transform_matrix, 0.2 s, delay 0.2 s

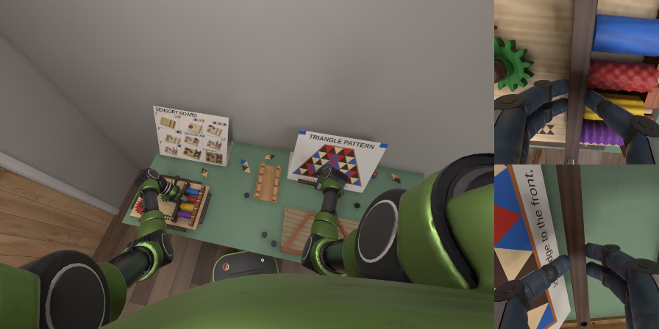R 437 -450 77, 0 0 -100, -92 39 0, 12, tips 0 -14 144, 12 15 146, -12 15 146. L 473 279 64, 2 1 -100, -37 -93 -2, 12, tips 0 15 144, 12 -14 145, -12 -14 146. Base. Camera 98 -11 1025, 48 -8 -87, -16 -99 0
right matrix: -0.394 -0.919 0.003 0.437 -0.919 0.394 0.002 -0.450 -0.002 -0.002 -1.000 0.077; gripper: 0.012; thumb: 0.000 -0.014 0.144; index: 0.012 0.015 0.146; middle: -0.012 0.015 0.146
left matrix: 0.928 -0.373 0.015 0.473 -0.374 -0.928 0.013 0.279 0.009 -0.017 -1.000 0.064; gripper: 0.012; thumb: 0.000 0.015 0.144; index: 0.012 -0.014 0.145; middle: -0.012 -0.014 0.146
base: 0.000 0.000 0.000

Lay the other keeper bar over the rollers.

right matrix: -0.386 -0.923 0.000 0.437 -0.923 0.386 0.003 -0.444 -0.003 0.001 -1.000 0.084; gripper: 0.000; thumb: 0.000 0.000 0.138; index: 0.012 0.003 0.141; middle: -0.012 0.002 0.141
left matrix: 0.928 -0.373 0.015 0.473 -0.374 -0.928 0.013 0.278 0.009 -0.017 -1.000 0.064; gripper: 0.000; thumb: 0.000 0.007 0.142; index: 0.012 -0.007 0.143; middle: -0.012 -0.007 0.144
